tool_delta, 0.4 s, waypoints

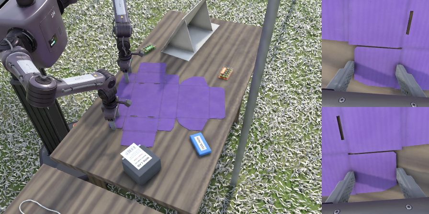R -284 1140 989, 0 100 5, -12 5 -99, 71. L -244 1140 1315, -1 100 -5, -11 -5 -99, 71. Base. Camera 1156, -4 73 68, 100 6 0

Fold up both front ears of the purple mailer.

R464481498502500507499 L482491497498500508499 B500500500
